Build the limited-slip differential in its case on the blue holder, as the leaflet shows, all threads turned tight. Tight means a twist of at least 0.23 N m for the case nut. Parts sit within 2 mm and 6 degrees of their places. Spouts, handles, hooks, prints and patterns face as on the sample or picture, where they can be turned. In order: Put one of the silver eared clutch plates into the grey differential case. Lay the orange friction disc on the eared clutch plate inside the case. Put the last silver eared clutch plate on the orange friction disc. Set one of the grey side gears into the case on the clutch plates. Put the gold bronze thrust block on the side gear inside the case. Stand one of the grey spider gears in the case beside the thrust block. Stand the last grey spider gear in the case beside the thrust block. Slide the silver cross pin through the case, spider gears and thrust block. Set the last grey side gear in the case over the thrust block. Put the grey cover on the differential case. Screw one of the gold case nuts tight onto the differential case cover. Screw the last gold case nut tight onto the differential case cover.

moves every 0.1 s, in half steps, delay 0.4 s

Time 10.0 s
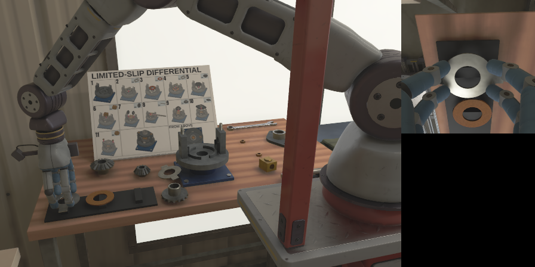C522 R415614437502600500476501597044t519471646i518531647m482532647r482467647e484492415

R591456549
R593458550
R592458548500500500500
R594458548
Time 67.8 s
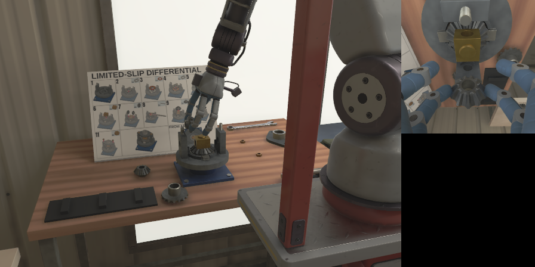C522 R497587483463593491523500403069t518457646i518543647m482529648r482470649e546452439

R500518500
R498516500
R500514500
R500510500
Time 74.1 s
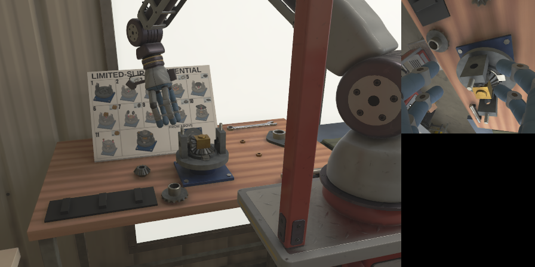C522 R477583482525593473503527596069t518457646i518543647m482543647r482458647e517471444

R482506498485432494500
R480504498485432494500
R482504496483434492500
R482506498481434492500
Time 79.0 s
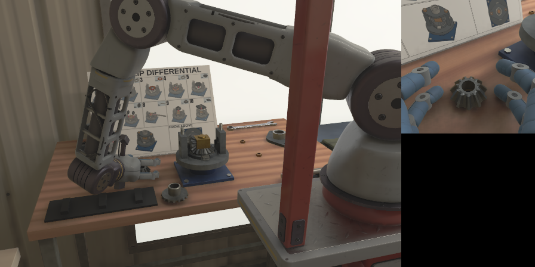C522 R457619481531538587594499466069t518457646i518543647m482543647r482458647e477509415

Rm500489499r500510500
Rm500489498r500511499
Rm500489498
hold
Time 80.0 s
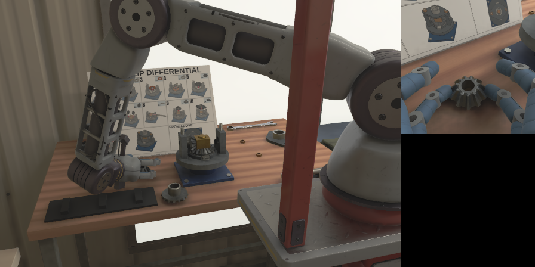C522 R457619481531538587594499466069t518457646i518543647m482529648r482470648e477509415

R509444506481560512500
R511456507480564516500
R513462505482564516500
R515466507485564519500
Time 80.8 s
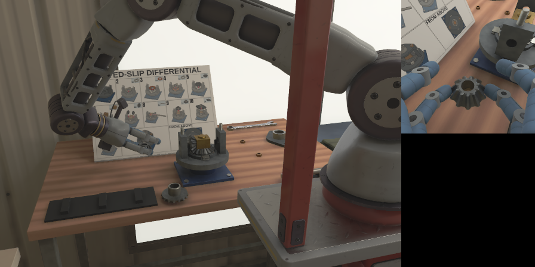C522 R460599481564556552563499422069t518457646i518543647m482529648r482470648e484498423

R523470507497564524500
R525470508501564523500
R527472506503562523500
R527474506505562524500
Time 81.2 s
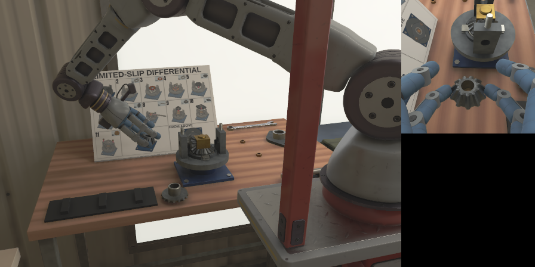C522 R464593481570569516523500403069t518457646i518543647m482529648r482470648e489497433

R530474505507564524500
R530476505510564521500
R532476503512564519500
R530478503516562520500
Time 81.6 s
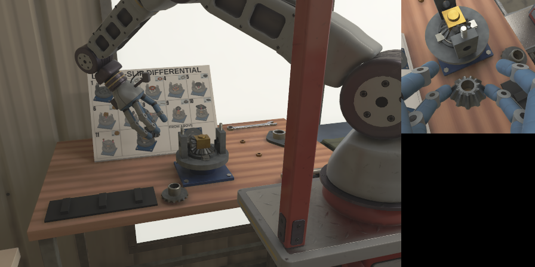C522 R468588482558580487479500402069t518457646i518543647m482529648r482470648e499490441

R532476503518562519500
R533478501519564515500
R533480501520564513500
R533480499520564511500
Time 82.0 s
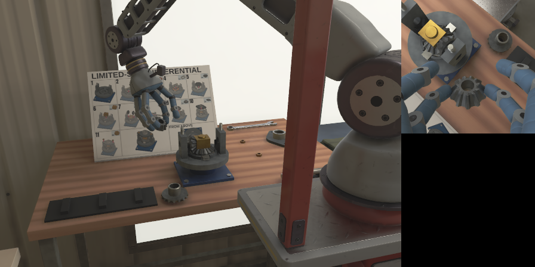C522 R473584482536589472439500421069t518457646i518543647m482529648r482470648e511478445

R533480499523562509500
R533482501523562505500
R531482499524562501500
R533484499523564499500
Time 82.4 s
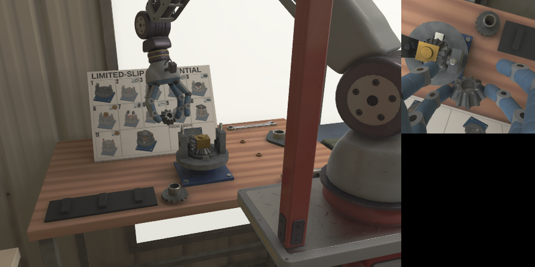C522 R479580483513595473411500455069t518457646i518543647m482529648r482470648e524465442

R533484499523564497500
R531488501524562495500
R529490498523560491500
R531492499521558490500
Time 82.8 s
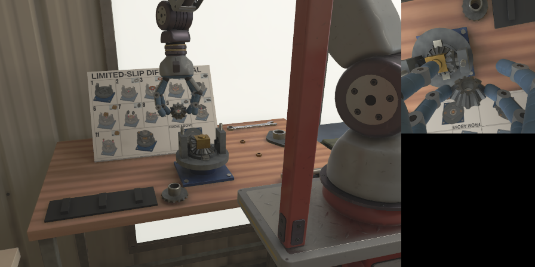C522 R485576483500599486400500497069t518457646i518543647m482529648r482470648e533454435

R529494500519558488500
R529500500518558486500
R529504500516560483500
R529512500516560483500
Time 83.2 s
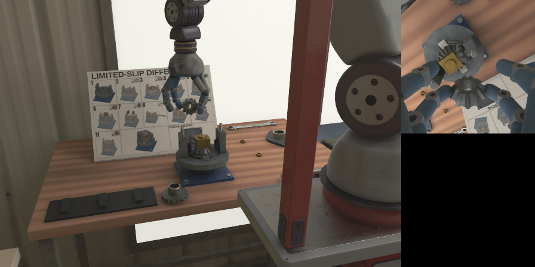C522 R492574484501600502408500540069t518457646i518543647m482529648r482470648e538448428

R528522502515562481500
R524540503511562480500
R520552502509556479500
R512554501506540485500
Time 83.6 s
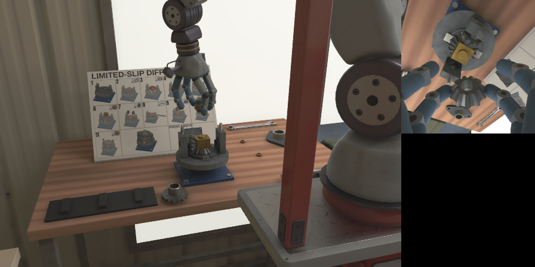C522 R498573484514598512432501573069t518457646i518543647m482529648r482470648e538447425

R506544501504522491500
R502526500
R500510498500502500500
hold
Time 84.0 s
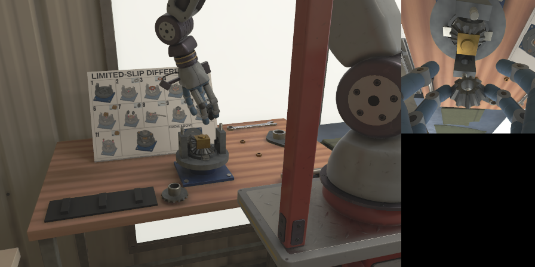C522 R504581484532594510467501594069t518457646i518543647m482529648r482470648e531453431

hold
hold
R500502502500502502500
R499508504499506504500
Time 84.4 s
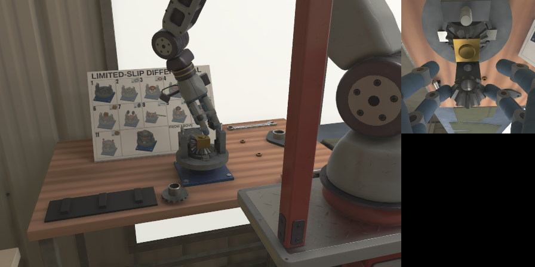C522 R505587484536593508477501597069t518457646i518543647m482529648r482470648e527457434

R500516502
R498520500
R498522500
R500520500
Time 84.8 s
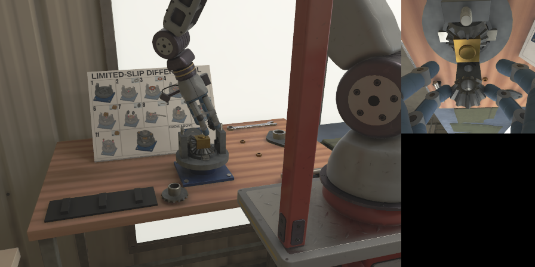C522 R505587484535593507478501597069t518457646i518543647m482529648r482470648e527457434

R502516500
R502514500
R500514500
R500512500
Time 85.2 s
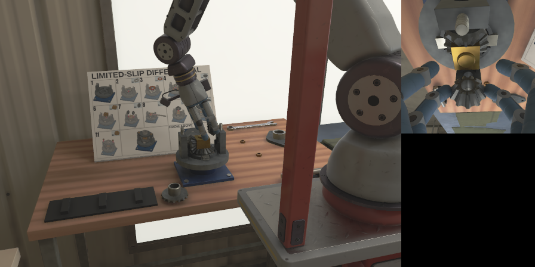C522 R505591484535594507479501598069t518457646i518543647m482529648r482470648e526459436

hold
hold
hold
R500506500
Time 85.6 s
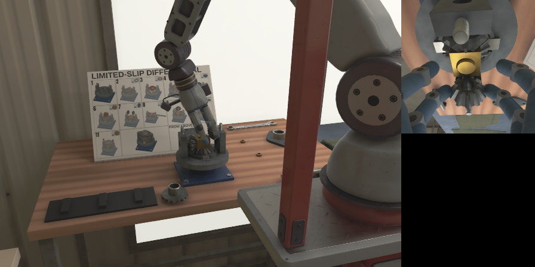C522 R505594484535594507479501598069t518457646i518543647m482529648r482470648e525461438

R500512500
R500518500
R500518500
R500520500
R500518500
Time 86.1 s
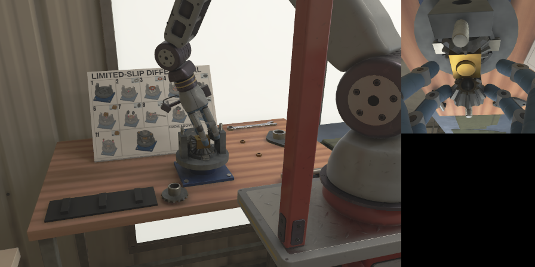C522 R505595484535594507479501598069t518457646i518543647m482529648r482470648e524462438

R500512500
R498508500
hold
R500502500
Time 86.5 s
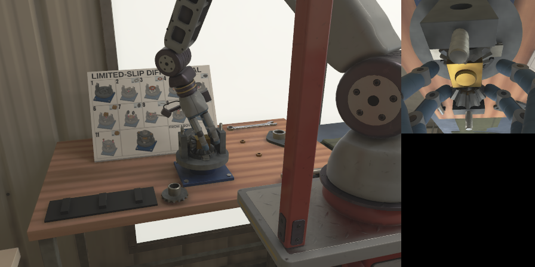C522 R505599484535594507479501598069t518457646i518543647m482529648r482470648e523464440

hold
hold
hold
Rm500513500r500487500
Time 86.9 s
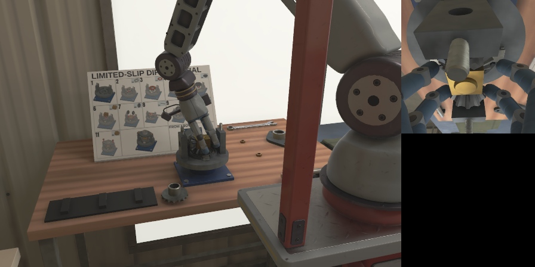C522 R505601484535594507479501598069t518457646i518543647m482529648r482470648e522465441

Rr500486500
Rm500515501r500485501
Rm500510499r500492499
Rm500502499r500500499
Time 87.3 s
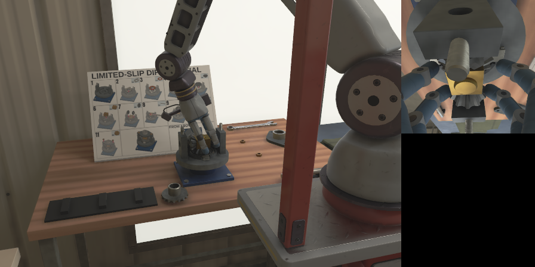C522 R505601484535594507479501598069t518457646i518543647m482529648r482470648e522465441

Rm500498498r500503498
hold
hold
hold
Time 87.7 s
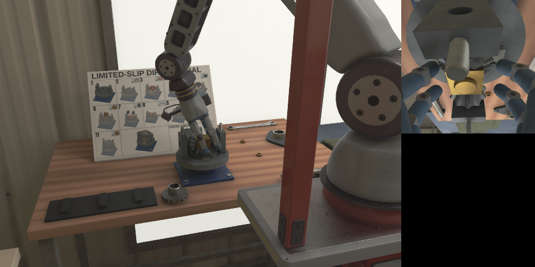C522 R505601484535594507479501598069t518457646i518543647m482544648r482455648e522465441

R500488500m500502500r500498500
R500474500
R500464498
R500464498
R500474500
hold
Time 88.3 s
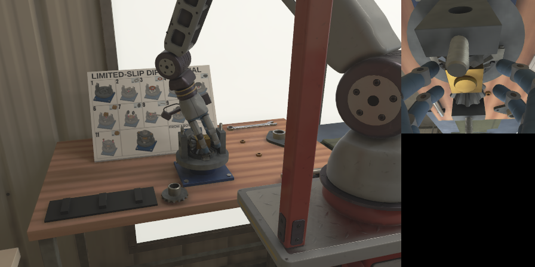C522 R505600485535594507479501598069t518457646i518543647m482542647r482458647e522465441

hold
hold
B500497500
B500489500
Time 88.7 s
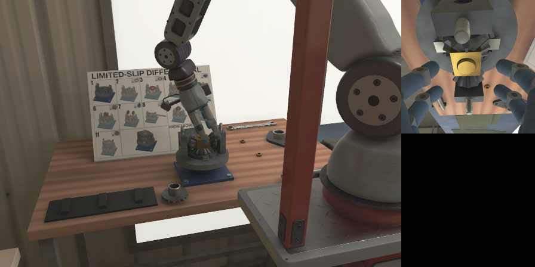C522 R505594484535594507479501598069t518457646i518543647m482543647r482457647e525461438

B500476500
B501463500
B501451500
B500442500
B500435501
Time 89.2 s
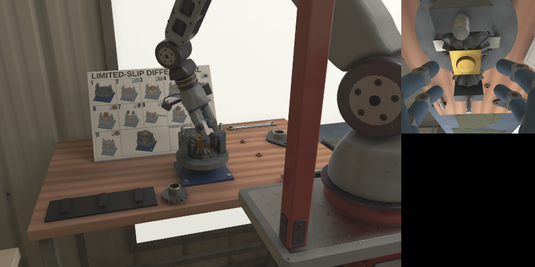C522 R506594485535594507479501598069t518457646i518543647m482543647r482457647e526461438

B501431501
B501430500
B501432500
B500436500
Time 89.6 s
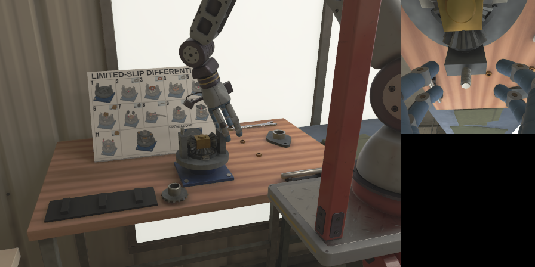C522 R524594489535594507479501598069t518457646i518543647m482543647r482457647e544461442

B500443500
B501451500
B501462500
B500475500
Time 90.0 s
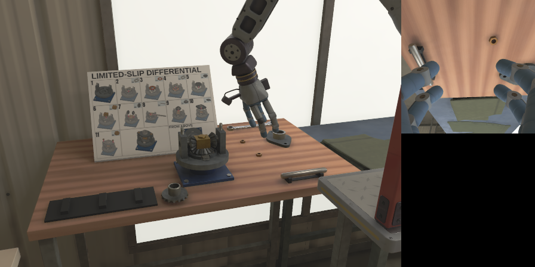C522 R551594495535594507479501598069t518457646i518543647m482543647r482457647e571461449

B500488500
hold
hold
hold
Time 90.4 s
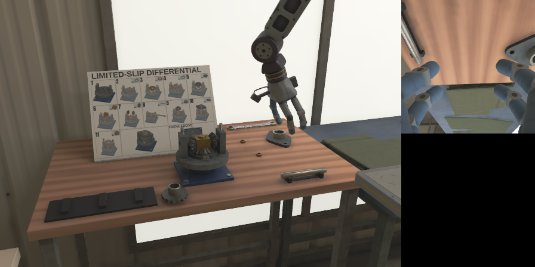C522 R571594500535594507479501598069t518457646i518543647m482543647r482457647e591461453

hold
hold
R498508483500500502500t500503500i500497500m500497500r500503500
R496518464497500505500t500507500i500494500m500494500r500506500
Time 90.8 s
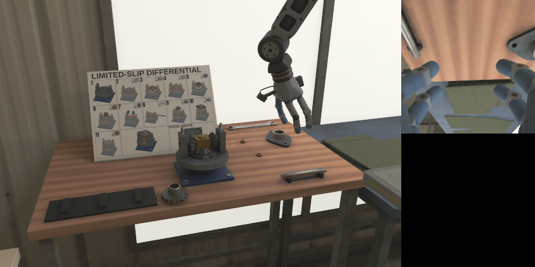C522 R574594501535594507479501598069t518457646i518543647m482543647r482457647e594461454

R494528443491500514500t500510500i500490500m500491500r500509500
R495536433483500523500t500511500i500489500m500489500r500511500
R495540423479500528500t500511500i500488500m500488500r500512500
R493542423479500530500t500510500i500489500m500488500r500512500
R493540423479500528500t500507499i500490498m500490498r500510498
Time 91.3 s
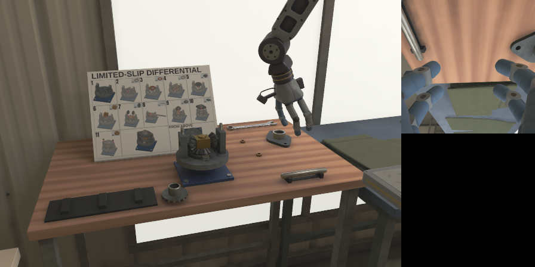C522 R573595497533594506479501598064t518460646i518541647m482540647r482459647e593461453

R496538429482502525500t500500501i500499500m500499500r500501500
R496530444488502518500t500501500i500499500m500499500r500502500
R497522460493500511500t500507498i500490497m500489497r500511497
R497512479t500517494i500476491m500476491r500524491
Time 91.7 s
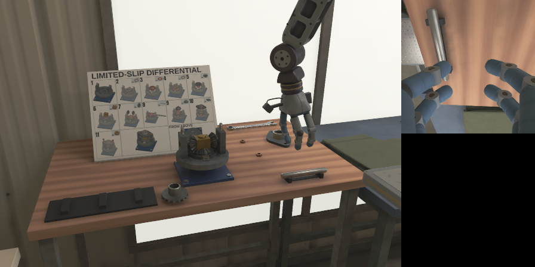C522 R572603482517598494478510597038t518473646i518527647m482527647r482472647e595459452

R500504490498500502500t500501500i500499500m500499500r500501500
R500500498t500494502i500508503m500509503r500491503
Ri500514505
hold
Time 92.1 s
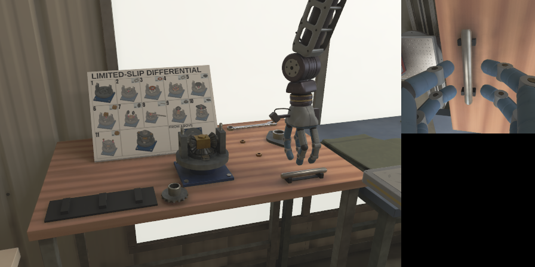C522 R570610470504599486477515596029t518477646i518522646m482522646r482478646e594460453

Rt500499501
R500502500
R500514500
R500528500
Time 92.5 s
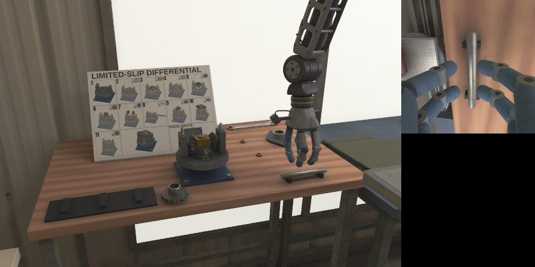C522 R570610469503599485477516596026t518478646i518520646m482520646r482480646e594460453

R500536500
R500536500
R500532500
R500526500
